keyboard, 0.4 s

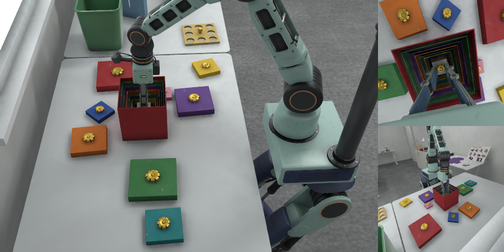R -153 948 1054, -6 100 6, -8 -6 99, 24. Base. Camera 1857, 0 71 70, 100 0 0

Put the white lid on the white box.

> f2 s1 x1
